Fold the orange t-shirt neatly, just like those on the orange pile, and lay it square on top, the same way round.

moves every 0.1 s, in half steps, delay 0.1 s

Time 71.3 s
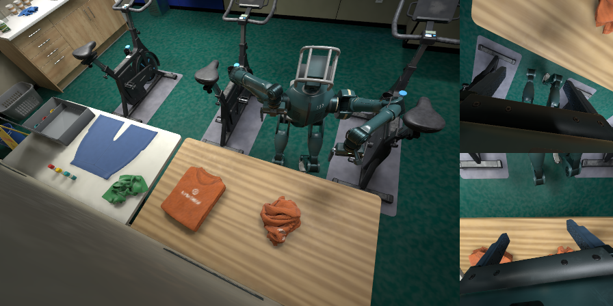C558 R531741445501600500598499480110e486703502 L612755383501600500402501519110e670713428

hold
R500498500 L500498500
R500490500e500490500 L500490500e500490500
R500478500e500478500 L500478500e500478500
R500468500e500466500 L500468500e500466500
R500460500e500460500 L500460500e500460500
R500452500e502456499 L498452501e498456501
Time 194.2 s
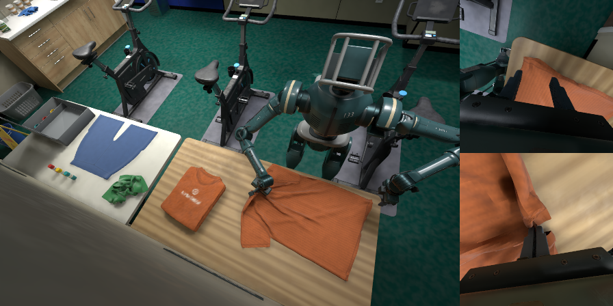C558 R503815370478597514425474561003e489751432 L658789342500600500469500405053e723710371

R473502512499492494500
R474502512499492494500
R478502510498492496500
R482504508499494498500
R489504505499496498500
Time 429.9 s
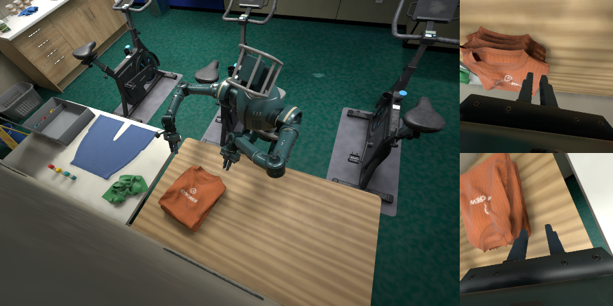C558 R378777425494585448419526553034e392739528 L461779392464583458576500435014e526715359

L528504434503490497500
L524506430503490497500
R500500500 L521508429503492497490
L517508433503494497500e547504494
L510506441503494497500
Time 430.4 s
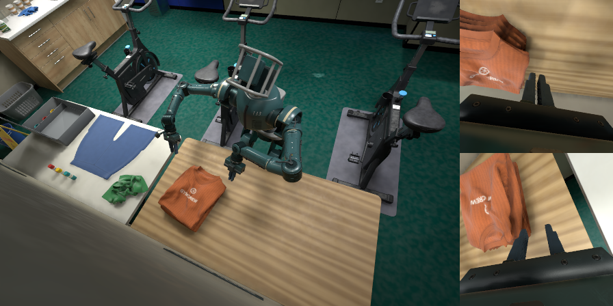C558 R378777425494585448419526553034e392739528 L468780375469586458581500441001e543717354

L506504455502494499500
L505504469502496499500
L501502483
hold
hold
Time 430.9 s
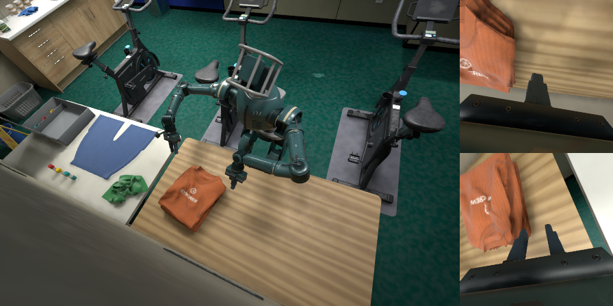C558 R378777425494585448419526553034e392739528 L469782364472587459583500445000e550718353

hold
R502500493
R504500483500500500496
R507502471502500499500
R510502460503500497492
R511502451
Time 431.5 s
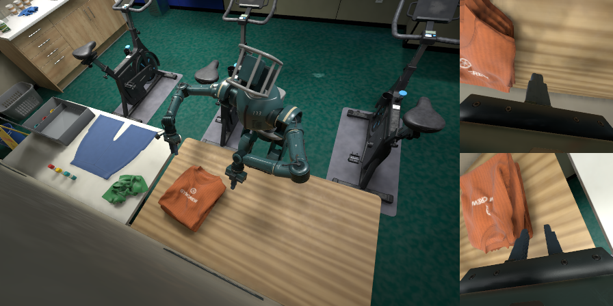C558 R378777421494585448419526553030e391740525 L469782364472587459583500445000e550718353

R511504448503500500496e489500444
R511506446504500499500
R513504444503500497495
R513508447
R511508448502500499495
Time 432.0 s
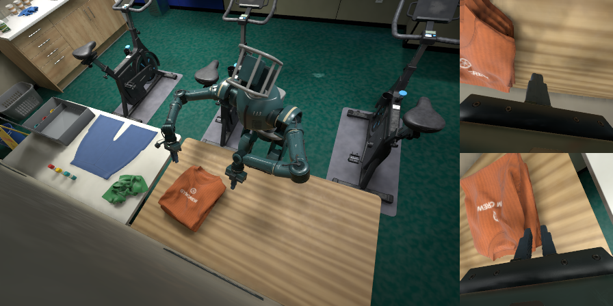C558 R382778407496587451420526554016e389741509 L469782364472587459583500445000e550718353

R510508447
R511508446502500499500
R511510446502500499500
R510512444502500499496
R509516440
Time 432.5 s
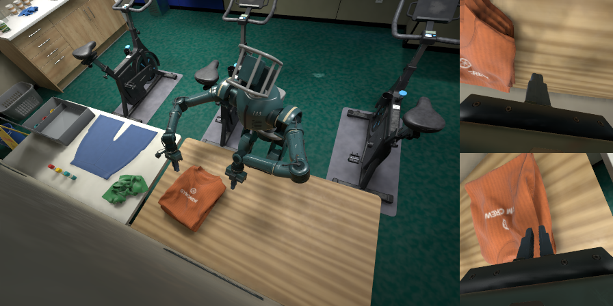C558 R385780393497588453420526554011e389743494 L469782364472587459583500445000e550718353

R508518438500500500495
R509522443
R509526453
R508532469
R506536482
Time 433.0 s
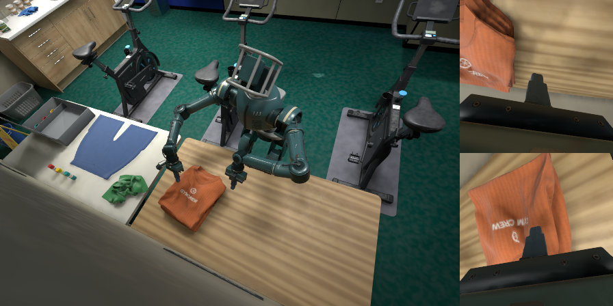C558 R387786378497588453420526554000e393745479 L469782364472587459583500445000e550718353

R506540492
R505542496
R502536499
R500526500
R501514502
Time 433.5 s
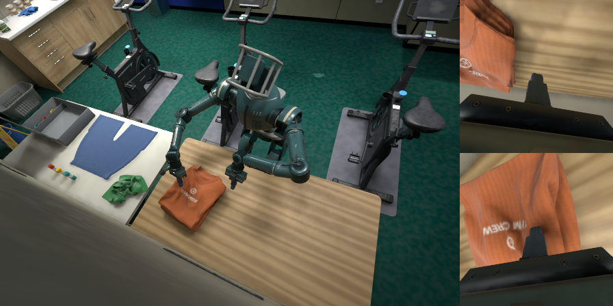C558 R389796375497588453420526554000e395750477 L469782364472587459583500445000e550718353

hold
hold
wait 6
R499504498
R497506500
R497510503
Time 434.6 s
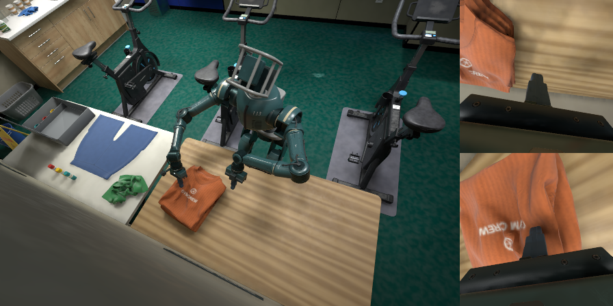C558 R389798375497588453420526554000e395750477 L469782364472587459583500445000e550718353

R495510504
R494510505500498500500
R492508506
R489506509
R488506510
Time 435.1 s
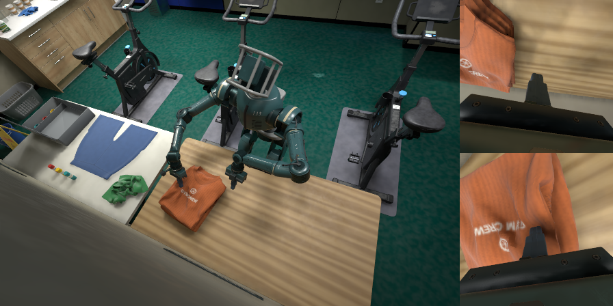C558 R387800376497588453419526553000e395751478 L469782364472587459583500445000e550718353

R488506510
R486506512
R486506512
R486506512e495492507 L500500500
R488506510
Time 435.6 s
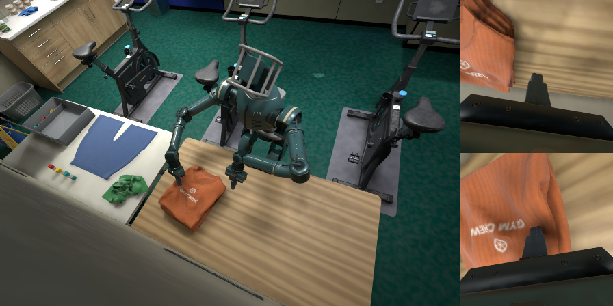C558 R385800378498588452419526553000e394751480 L469782364472587459583500445000e550718353

R489506509
hold
hold
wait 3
R495500504
R495492504
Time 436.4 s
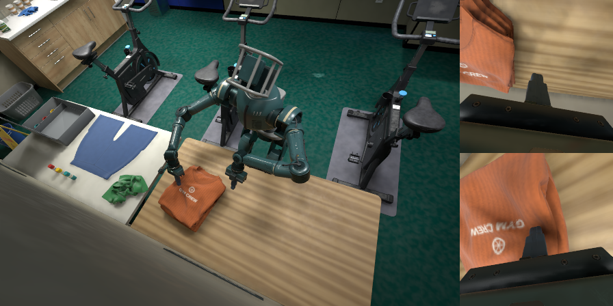C558 R383800380498588452419526553000e394750481 L470782364472587459583500445000e550718353

R494480505503502500500
R495470504
R498466504
R502468506501500502500
R510470512
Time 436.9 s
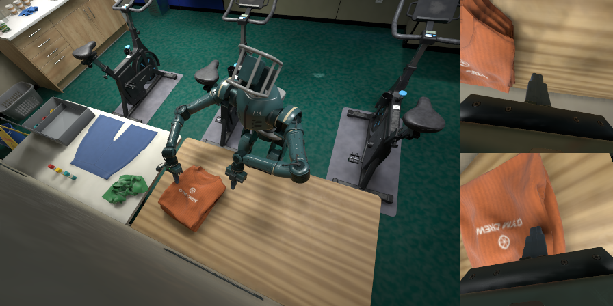C558 R382793381497589454420526554000e393748482 L469782364472587459583500445000e550718353

R516472518
R521476527
R523480533
R524486535
R527492532
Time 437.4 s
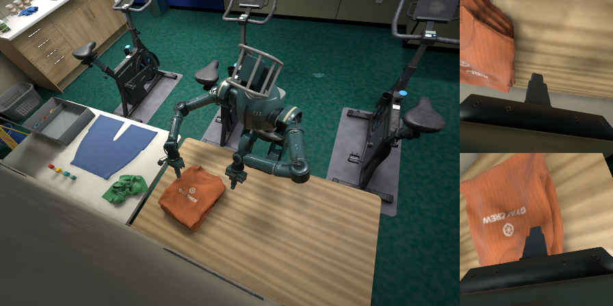C558 R387787388496589454420525554000e391745488 L469782364472587459583500445000e550718353

R526498530
R526500530
R526502530
R525502529
R525504529
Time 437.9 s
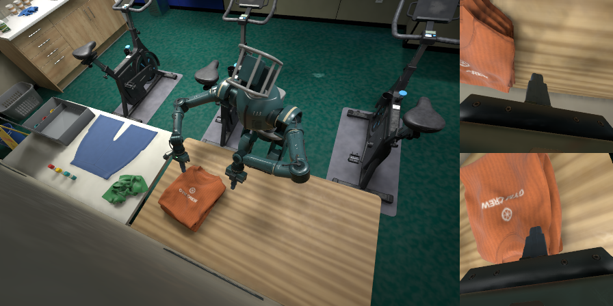C558 R394786396497589454420525554000e390745496 L469782364472587459583500445000e550718353

R527506529
R526508528
R522508523
R517506517
R512506514
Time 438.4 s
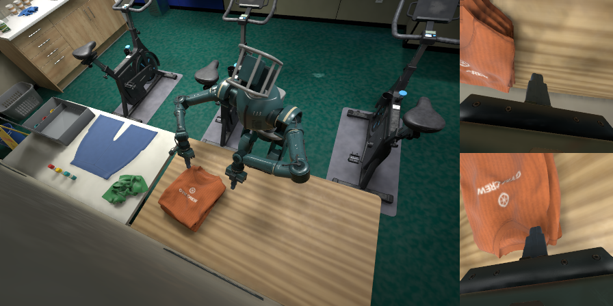C558 R401788403497589454420525554000e389746503 L469782364472587459583500445000e550718353

hold
hold
hold
R502500499 L497506497
R500502497 L496512495
R499504496 L492520494
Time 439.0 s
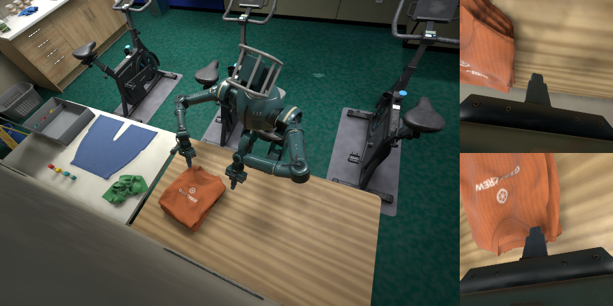C558 R402789404497589454420525554000e389746504 L469782364472587459583500445000e550718353

R500506494 L489526491
R500508494 L487532490
R500510494 L484534493
R499512496 L482536494
R499514496 L483536496e476512502
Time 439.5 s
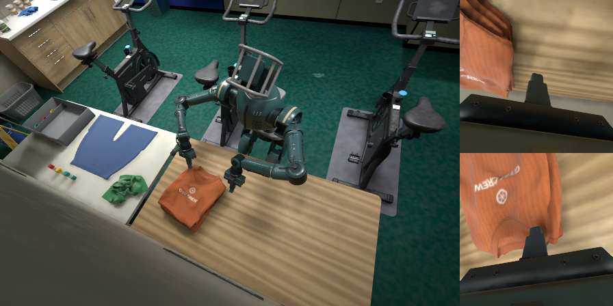C558 R402790403497589454420525554000e390747503 L466789362472587459583500445000e546722353

R500516497497500500500e500498500 L484536500
R500516497e500498503 L483532501
R499516498 L484532506
R500520500 L482534507499500498500
R500518500 L482530510
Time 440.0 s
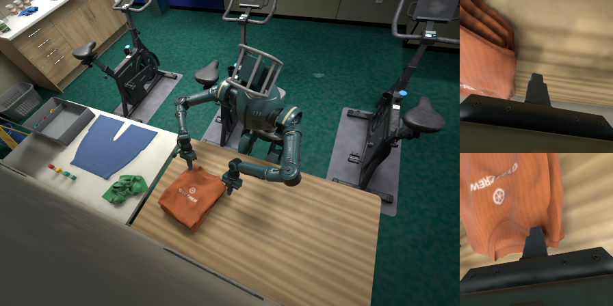C558 R402795402497588453420526554000e390748503 L462799362472587459583500445000e540726353

R500518500 L484524509
R501514502 L487518506
R501510502 L491514502
R500506500 L496506501
hold
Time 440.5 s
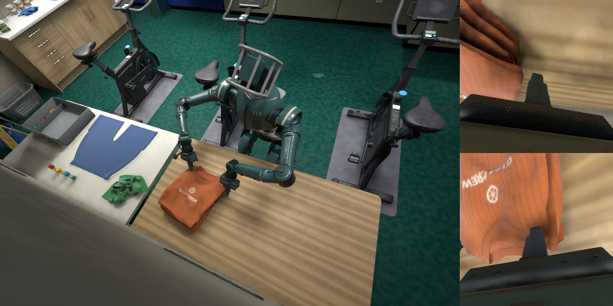C558 R402799402497588453420526554000e390749503 L458805363473587458583499445000e535730354

hold
R498502501 L497500503
R498504501 L495500504
R497506503500498500500 L494500505
R495506504 L492498506500500503500
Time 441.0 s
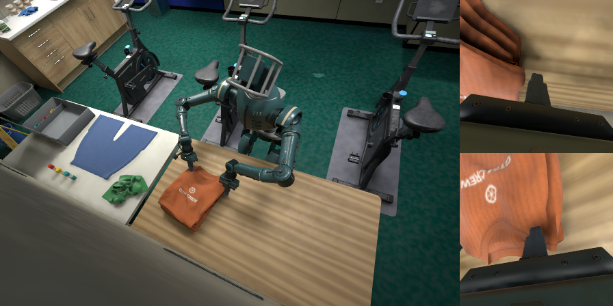C558 R402799402497588453420526553000e390749503 L457805364473587458583499445000e534730354

R495506507 L490498506
R495508507 L488500508
R494506508 L488500508
R494504508 L489500509
R494502508 L489500509
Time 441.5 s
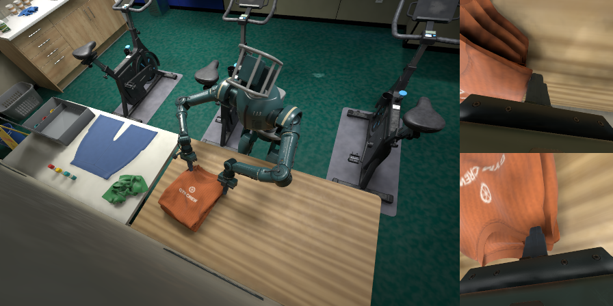C558 R400801404497588453419526553000e390750505 L454805366472586458583500445000e532731355

R491504508 L488502508
R489504509 L488500508
R489502509 L488500508
R491500508 L488500508
R492502506 L490500506
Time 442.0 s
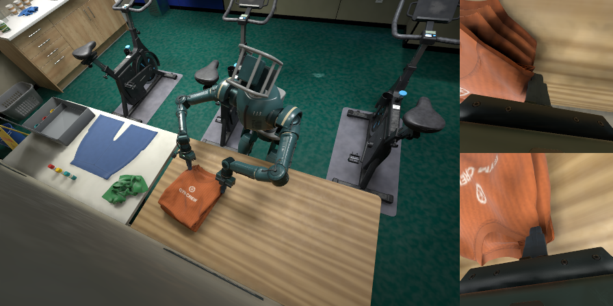C558 R398801406498588453419526553000e390749508 L451805368472586458583500445000e528732356

R494502505 L491500505
R495500504 L493500504
R497500503
hold
hold
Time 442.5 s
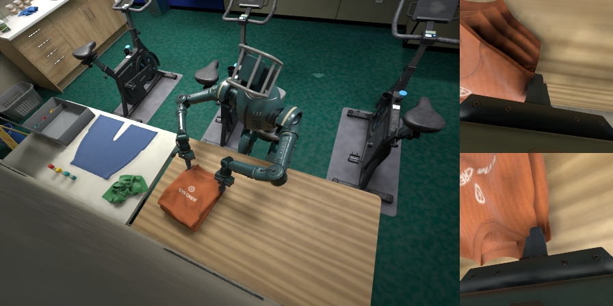C558 R397801407497588453419526553000e390749509 L450805369472586458583500445000e526732357

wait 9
R501492502 L505500496
R500480503503500500500 L512500492
R498468504 L524498485
R497460503500500500510e498492501 L533494480500500500510e533486490
R490458503500500500507e497482505 L535484476500500500507
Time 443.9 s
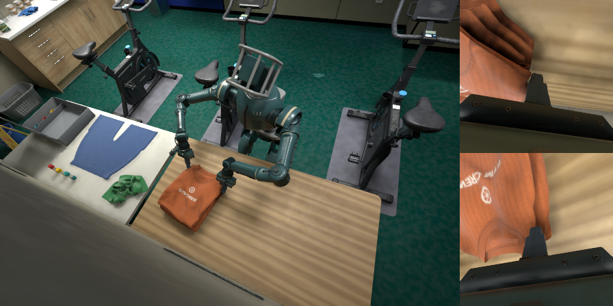C558 R397796408497589454419525553000e390748509 L453804367472586458583500445000e529732356

R481458506500500500508 L535474473502500499505
R471458509 L534462469
R464462510500500500504 L530454467500498500504
R458464509 L522448468
R457466508500500500513 L517448470500500500513
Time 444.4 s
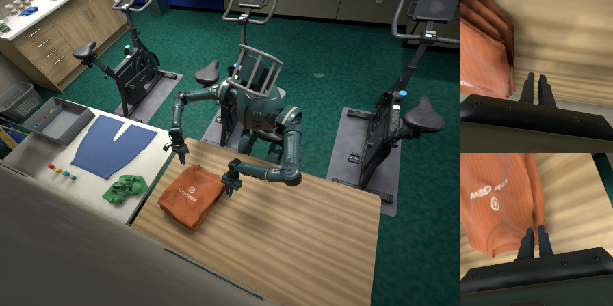C558 R391786410497588454419525553010e389743511 L461796360472587458583501445010e542726353

R457466508 L511448472
R456468504500500500517 L508450472500500500517
R453468501 L505448472e517472504
R451470497500500500514 L504450473500500500514
R452474496 L499452474
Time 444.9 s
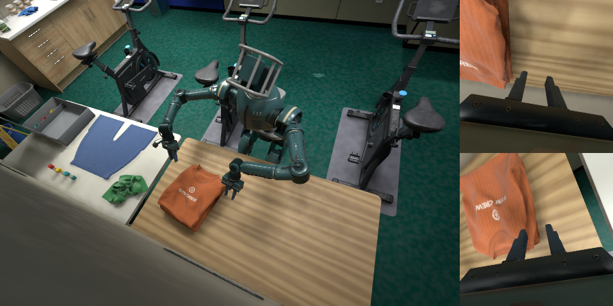C558 R379777411497589454419526553035e389740511 L464782352472586458583501445035e550719353

R458480497500500500506 L497458479500500500506
R468484496 L496468483
R476488497 L495476488
R487494498 L498488494
hold
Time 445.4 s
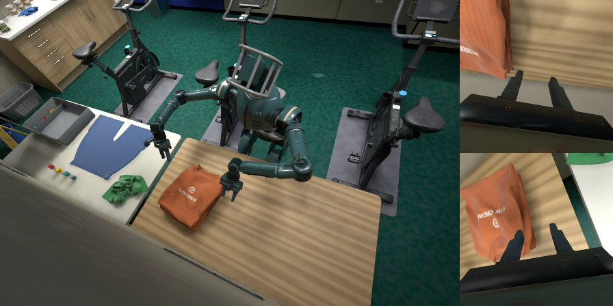C558 R369772410498589454419526553050e388739508 L464772347472586459583501445050e552715354

hold
R504496505501500502504 L504494505500500500504
R505490509501500502513 L508488509500500500513
R510480515503502503500 L512480514
R513472521503502503513 L514472517500500500516
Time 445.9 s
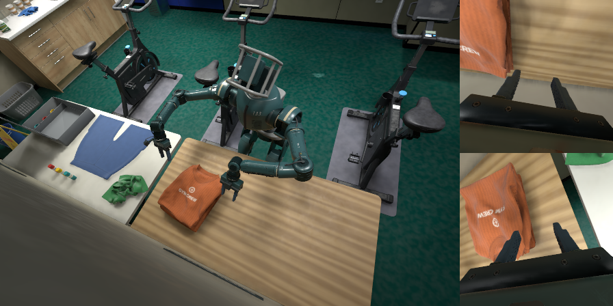C558 R369770411497589454419524553063e388738508 L465770348472586458583501445063e553715354

R515466524502500506500 L518466521
R518464527504500507515 L519464526500498497515
R519462528505500506500 L519462526e514472507
R518462527504500505512 L519462526500500500512e516476507
R518466524504500505500 L519464523
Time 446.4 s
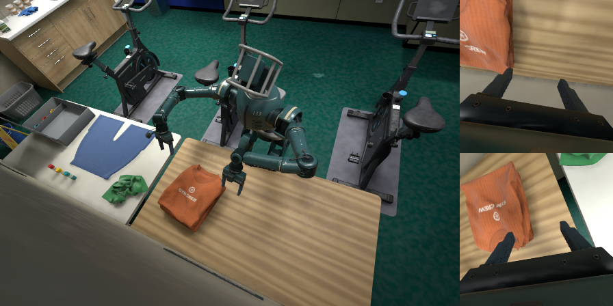C558 R373761418491590457418518555091e389735513 L470761354473587458584500445091e556710355

R515470521504500505505 L517470520500500500505
R510478515503500503500 L510478515
R506484510501500502500 L506484510
R504494507501500502500 L505492506
R501498502
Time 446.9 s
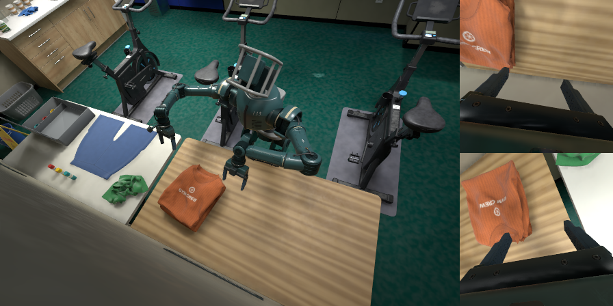C558 R376754423488591459418514555100e389732516 L473754358472586458584500445100e559707356

hold
hold
hold
hold
hold
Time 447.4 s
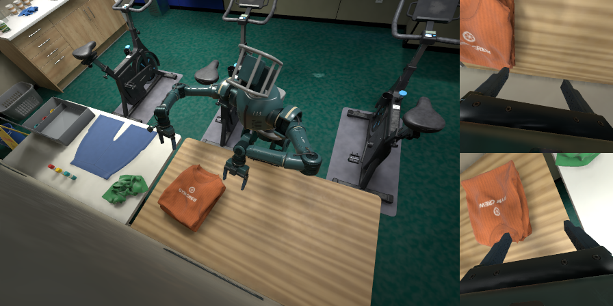C558 R376754423488591459418514555100e389732516 L473754359473586458584500445100e559707356

hold
hold
hold
hold
hold
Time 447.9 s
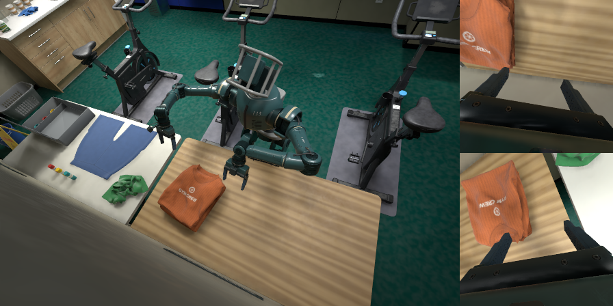C558 R376754423488591459418514555100e389732516 L473754359473586458584500445100e559707356

done
